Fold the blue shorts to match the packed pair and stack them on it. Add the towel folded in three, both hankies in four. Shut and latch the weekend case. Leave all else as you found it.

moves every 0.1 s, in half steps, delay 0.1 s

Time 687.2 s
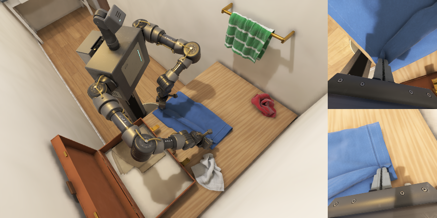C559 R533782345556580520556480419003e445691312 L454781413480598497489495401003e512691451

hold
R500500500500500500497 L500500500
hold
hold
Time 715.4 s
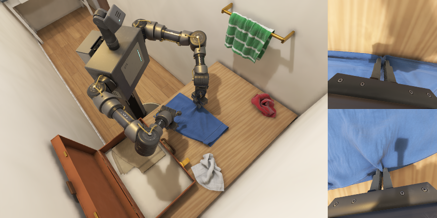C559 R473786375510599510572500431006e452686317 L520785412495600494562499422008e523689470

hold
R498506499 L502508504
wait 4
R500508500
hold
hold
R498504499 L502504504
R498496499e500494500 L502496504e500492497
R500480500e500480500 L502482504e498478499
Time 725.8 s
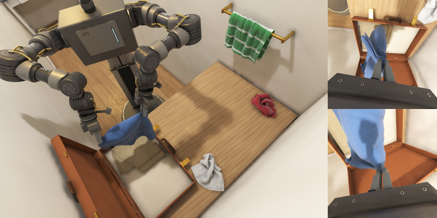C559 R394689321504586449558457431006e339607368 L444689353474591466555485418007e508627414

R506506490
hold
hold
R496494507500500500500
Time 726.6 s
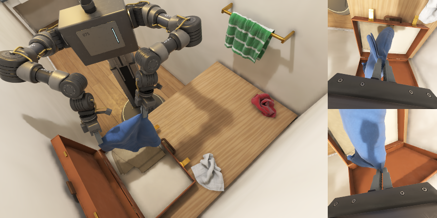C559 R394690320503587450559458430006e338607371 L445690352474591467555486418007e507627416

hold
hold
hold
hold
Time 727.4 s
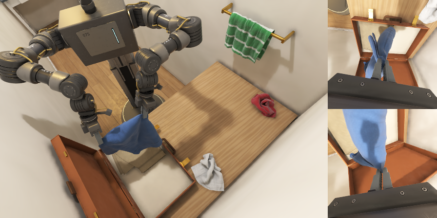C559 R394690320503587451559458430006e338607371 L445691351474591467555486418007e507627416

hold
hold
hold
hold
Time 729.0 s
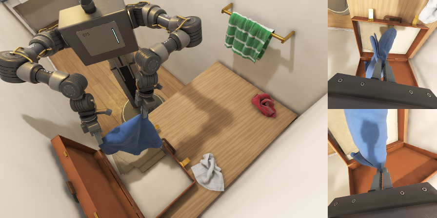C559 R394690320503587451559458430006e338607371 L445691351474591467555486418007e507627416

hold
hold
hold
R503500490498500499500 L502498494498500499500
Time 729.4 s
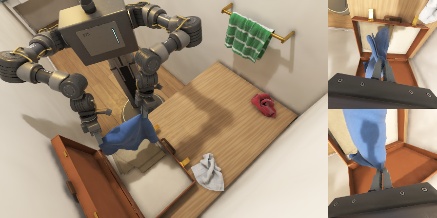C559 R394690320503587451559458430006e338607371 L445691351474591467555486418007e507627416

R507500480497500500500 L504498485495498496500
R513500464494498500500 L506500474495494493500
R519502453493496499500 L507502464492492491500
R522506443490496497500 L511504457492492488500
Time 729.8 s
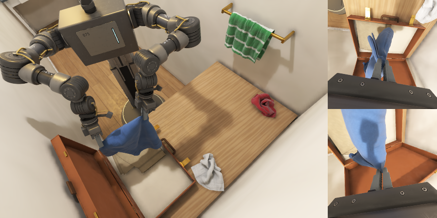C559 R396690315503586449559457432006e340608371 L446691348478591464557482419007e506627415

R523508439490496497500 L512506452490492487500
R523510439488496498500 L515510452490490487500
R525512440488496498500 L515512455488490487500
R524514444487496497500 L516514456488490487500
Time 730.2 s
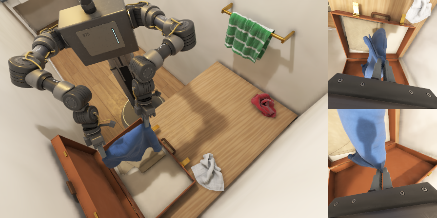C559 R400692303506582443561452437006e345613370 L448693338488590458560473425007e500627411

R523516448487496497500 L519514459489490485500
R520518454488496498500 L521516460489490485500
R521520457488496498500 L521516460489490485500
R524524460490496494500 L522522461490492487500
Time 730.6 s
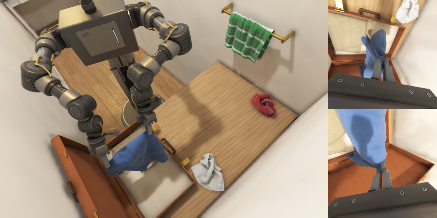C559 R405696292509578438562446442006e350620369 L452696330500587451561461431007e495628407

R524528463489496491500 L525528461492496488500e479514485
R524538463491498489500 L528538461491496489500e485522487
R523544464491498492500 L529544459491496489500e485528487
R522552468491498492500 L527552462493498489500e483532489
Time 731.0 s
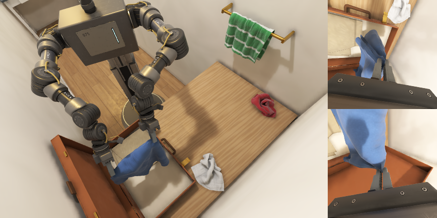C559 R410703285514573433560440447006e354629368 L457702321508584446560453436007e491631404

R520554473489496491500 L524554465493498489500
R514556480491496489500 L519556474492496488500
R509554487492498491500 L513556485492496488500
R504556495495498493500 L505556494495498490500
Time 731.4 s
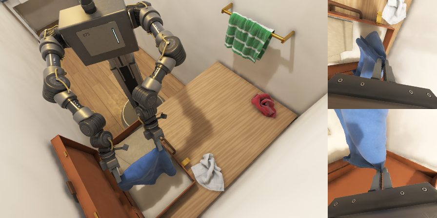C559 R413712280519569430558434452005e357641368 L461712315514581443558447439007e487639402

R502560501 L500560500495498493500
R496568507498500499500 L498566506
R495570509 L494570510498500496500
R491568511 L491566511498500496500
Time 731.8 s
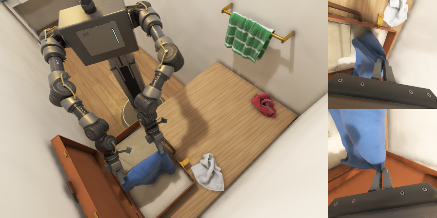C559 R413727280521567429556432453005e358651368 L462726315519578441556442441007e484647400

R488562514 L487562512497498495500e483538496
R484550515 L489550517497498495500e484530497
R484538518 L485540521e488522498
R479526524500500500500 L478526529
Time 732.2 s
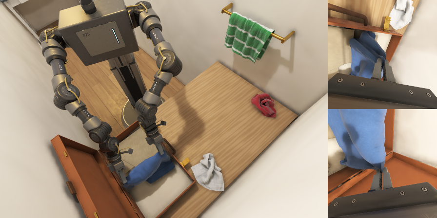C559 R411738282521566428556432453005e357659369 L459738317522577440555439442007e482655400

R476520532502500501500 L470520538498500499500
R468512538503500503500e449486480 L463512547
R464512545503500503500 L455512553
R461510546505502504500 L455510553503500500500
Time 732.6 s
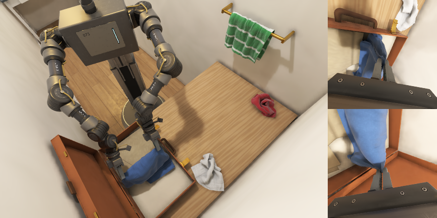C559 R406742289521568429557433453005e350658366 L453742325523577440555439443007e482658400

R461512546506502505500 L457514553
R463514547509502505500 L460514550506498500500
R463518547510502506500 L463518550507498501500e477510493
R465514544510502506500 L464514543509500502500
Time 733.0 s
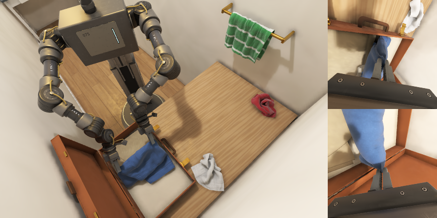C559 R398745298518571432558437449005e342655364 L445745336523578442555440441007e480661400

R468512538508502506500 L468514538507500501500
R474510530506502505500 L475510529504500501500
R482508521505502504500 L483506523504500501500
R491504511503500503500 L492502512
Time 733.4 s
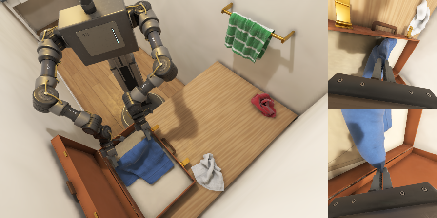C559 R392748305514575436560442445006e337653363 L439748343522581445555444439007e476662399

hold
hold
hold
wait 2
R498502506502502501500 L499502504502500501500
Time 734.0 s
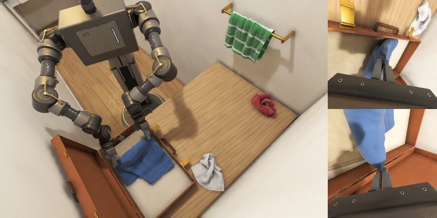C559 R392748306514576437561443445006e337652363 L439748343522582446556445438007e475663399

R495506509505502504500 L495506509503500503500
R490510515509502508500 L490510515508500506500
R487512518512502510500 L486512520512500508500
R482516524514504512500 L483518523513502509500
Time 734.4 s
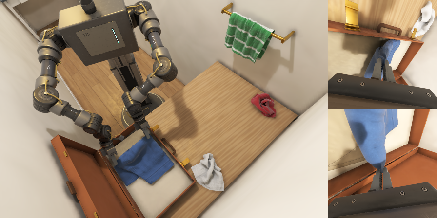C559 R390750308510579440562447442006e338653363 L437749345519584449557448436007e476663399

R481520528515504513500 L481522526515502510500
R478524529517504514500 L481524528517502511500
R480524527517504514500 L480524530517500511500
R478526529517504514500 L478526532517502511500
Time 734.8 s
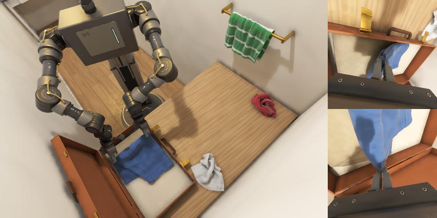C559 R387754313502586448565459435005e340653363 L434754350513590459560460431007e477666400

R477526530517504514500 L477526530517502514500
R477526530517504517500 L477526530517502514500
R477528530517504514500 L477526530517500511500e497514503
R480530530515504513500 L477528530515502510500e492512501
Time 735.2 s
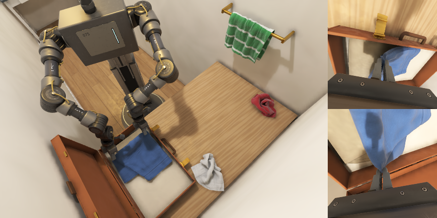C559 R383759319492591459566474430005e344656364 L429759356505595469562473426007e478669401

R475532529514504512500e508528506 L477532530515502510500
R477532530514504512500e502538507 L477534530513502509500
R476534532514504512500 L477534530513500509500
R477534530512502510500 L476534532513500509500
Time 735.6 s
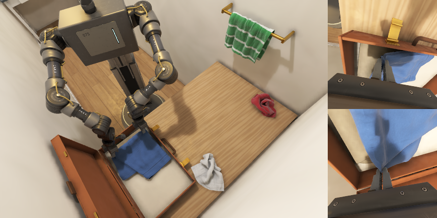C559 R378766325484593468566486426005e346661366 L425766362499598478562484424007e476673402

R477534530512502510500 L476534532513502509500
R476534532512502510500 L476532532511502509500
R474532530512502508500 L474532530511502509500
R477528527510502506500 L477528527509500508500
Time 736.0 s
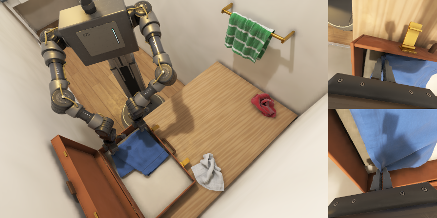C559 R374773331477594476566497425005e347667367 L420773368493599486563494422007e475678403

R479526524509502505500 L479526524509500505500
R484520518506502502500 L484518518505500504500
R488514514504502501500 L490514515503500503500
R492508509
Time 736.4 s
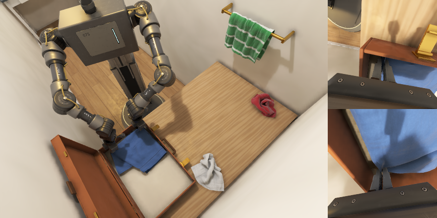C559 R370777335475595481565502424005e347671368 L417777372489599491563499422007e473682404

hold
R497504503502500501500
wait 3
R499500502500500500520 L499500502500500500518
R499498502 L499498502
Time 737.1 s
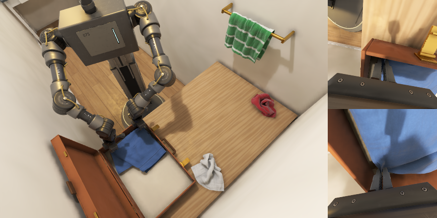C559 R370778336475595482565502424005e346671368 L416778373489599491563500422007e473683405

R497496500 L499496502
R497496503502500501500 L500494500
R500494500 L501494498
L501494498
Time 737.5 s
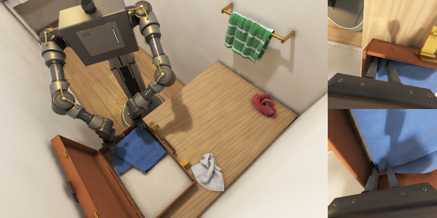C559 R369777336475595482565502424025e346670368 L416777373489599491563499422025e473683404

L500496500
R502498501
R500498500
hold
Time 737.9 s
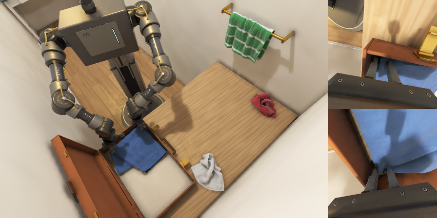C559 R369777336475595482565503424025e346670368 L416776373489599491563500422025e473682404

hold
R502488501 L500488500
R505474504501500498503 L500474500500500500503
R507454504501500496500 L503454500
R510442506501500496505 L504442501500500500506
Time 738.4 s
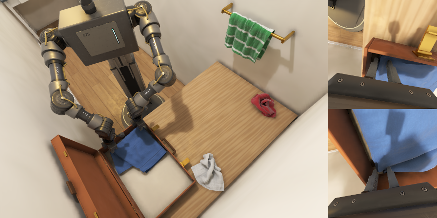C559 R370774336475595482565502424026e345668367 L416774373489599491563500422025e474681404

R513432509500500494500 L507432501e518452489
R518428510498498493503 L512428502498498499503
R525426505496498489500 L526426504494496495500
R531430500495498488500 L539430507491494492500e531438495
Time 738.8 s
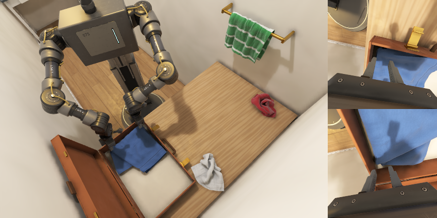C559 R372763337478596482565500424034e341658364 L417763373489599490563499422034e478673402

R538432495495500488500 L553432508491492492500e537424497
R543434492495498488505 L563436509491492492505e543420502
R548438493493498486500 L571440513491492492500e546430510
R549442495492498488504 L572442514491492492504e541426514
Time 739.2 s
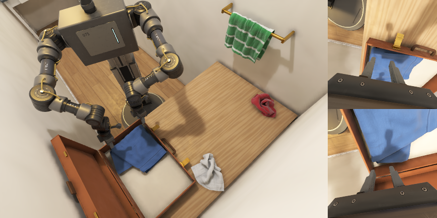C559 R380748337488597478566491425039e338649363 L427748375495598483567490426039e485659402

R552446497492498485500 L571446513489492491500e537424515
R554450501492498485503 L569448514489490488503e527422512
R556452503490498484500 L571452516490490487500e525432516
R559454505492498485503 L571454516490490487503e530442520
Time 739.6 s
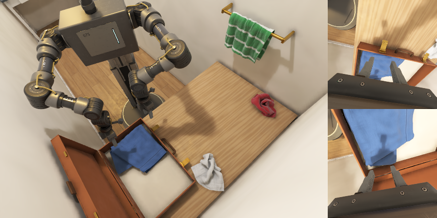C559 R390737336498596472565480427046e338642363 L442737377502597475570481431046e494644405

R556462505492498485500 L569464517491490489500e524442521
R553466506493498486500 L564468515492492491500e520444520
R540480508495498490500 L549480513495494493500
R529484503495498493500 L533484507497496495500
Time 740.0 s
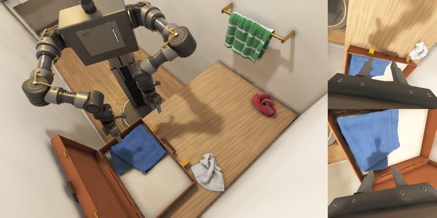C559 R400729337506594467564470429049e341638363 L454729380511595470572472437049e499632409

R514492502 L517492504498498496500
hold
R500500500
hold
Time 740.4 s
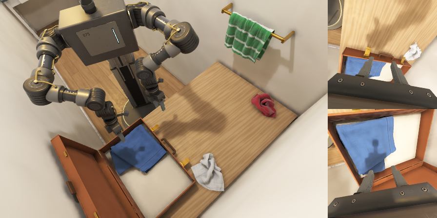C559 R405727338510593464563466430049e342638364 L460727381514594468573468439049e501630411

hold
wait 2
B501500506
B502500515
B503500528
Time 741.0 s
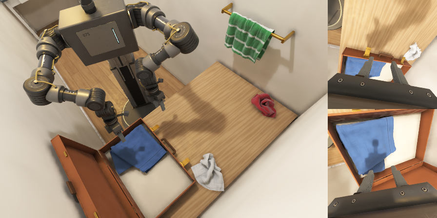C559 R405727337510593464563466430049e343638364 L460727381515594468573468439049e501630411

R504500501 B504500540
L506500502 B505500551
R506500502 B506500560
B507500568
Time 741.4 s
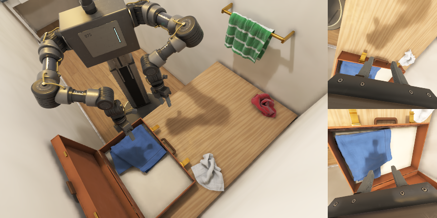C559 R418727339514593465569466436049e356638359 L469727387517594469577468446049e509630422

B508501575
B508501580
R502498501 B509501584
L502500504 B509501585
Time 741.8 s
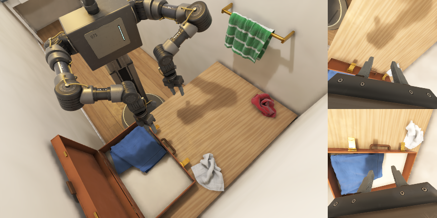C559 R452727348521593469581466453049e384638354 L491727406524594474588468464049e521630446

B509501587
B509501584
B509501581
B509501576
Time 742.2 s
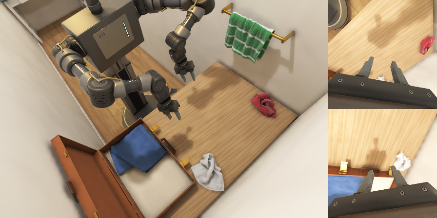C559 R485727366527593475590466473049e417638356 L509727432529594480594468486049e528630478

B507500569
L498498499 B507500560
B506500551
R497500497 L497498497 B505500541
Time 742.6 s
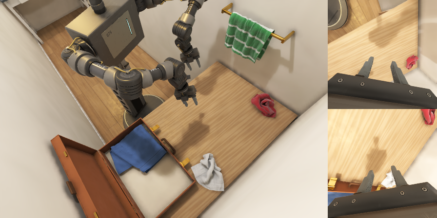C559 R508727386532593481594466492049e444638363 L519727455532594486595468505049e529630504

L498500496 B503500530
R495500496 B502500518
hold
L498498496
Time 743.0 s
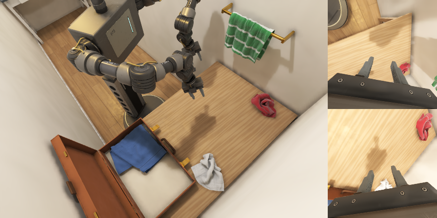C559 R518727397533593484594466501049e456638368 L522727467533594489594468514049e527630517

hold
R500500497
hold
hold
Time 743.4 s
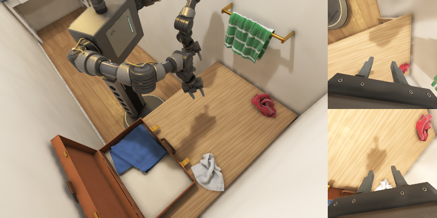C559 R518727396534593484594466501049e456638367 L521727466534594490594468514049e527630516

hold
hold
R500496500504502498500
R502492501510504498500
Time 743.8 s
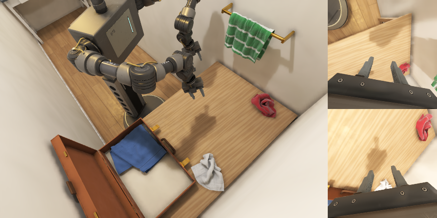C559 R518727396533593484594466501049e456638367 L522727466534594490594468514049e527630516

R503488503515506495500
R505486504521508494500
R505480504525510492500
R506476505528512492500
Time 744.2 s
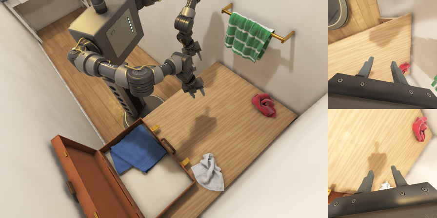C559 R518725397535593490593464495049e453638363 L522727466534594489594468514049e527630516

R506476505531512492500
R506476505532512490500
R507476504532512490500
R507476504531512492500
